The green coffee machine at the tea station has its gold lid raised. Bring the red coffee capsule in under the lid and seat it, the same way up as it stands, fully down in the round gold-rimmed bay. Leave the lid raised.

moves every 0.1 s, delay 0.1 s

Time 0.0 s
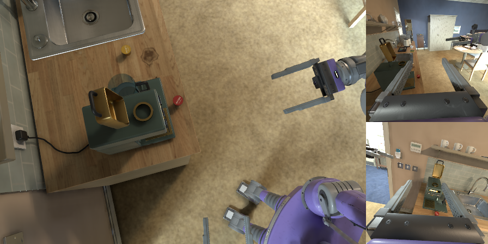C578 R560663299405507469468489594080e632662215 L526663227495507600599491506080e631669155

hold
R495506502500501499500
R488514505500503498500
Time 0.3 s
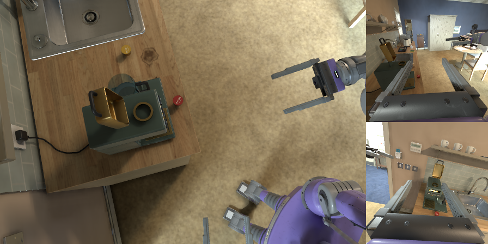C578 R560663299405507469468489594080e632662215 L526663227495507600599491506080e631669155

R481523509500505497500
R476530512500507495500
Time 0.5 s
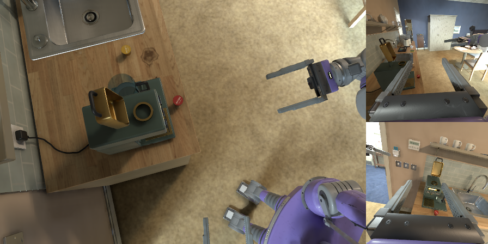C578 R557667301404509472471489595080e632662215 L526663227495507600599491506080e631669155

R472536514500509494500
R469540514500510493500
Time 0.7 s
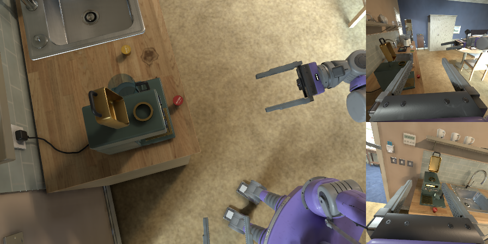C578 R551674303403513477476491597080e633662216 L526663227495507600599491506080e632669155

R468542515500511492500
R469542515500512492500
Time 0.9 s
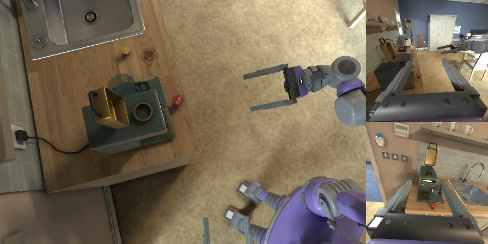C578 R544683306403518484483492598080e635661217 L526663227495507600599491506080e632669155

R469543515499512492500
R470544514499512491500
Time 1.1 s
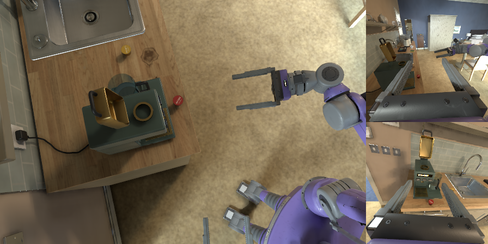C578 R537693310403523493491493599080e636661219 L526663227495507600599491506080e632669155

R471545513499512491500
R472545512498512491500
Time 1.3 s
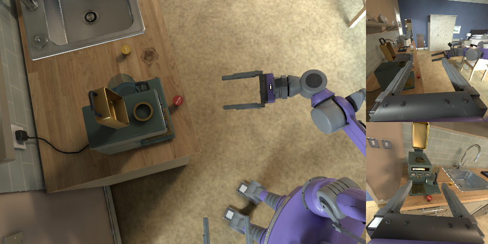C578 R530703312404529501499494600080e637661222 L526663227495507600599491506080e632669155

R473546511497511491500
R475547509497511491500
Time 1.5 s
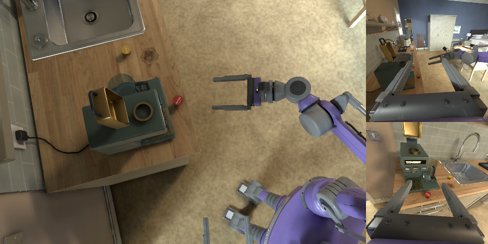C578 R524713315407536508507496600080e636660225 L526663227495507600599491506080e632669155

R476548508497511492500
R477548506497511492500
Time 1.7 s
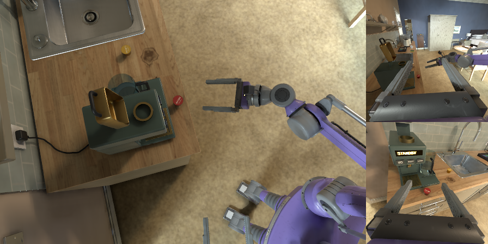C578 R518723317410542515515497599080e634660230 L526663227495507600599491506080e632669155

R478548506497511492500
R477548507497510493500
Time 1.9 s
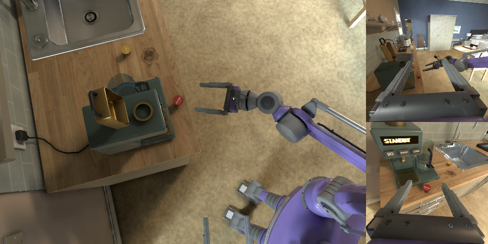C578 R513734318414547521523499597080e630661235 L526663227495507600599491506080e632669155

R478544507497509494500
R480538507497508495500
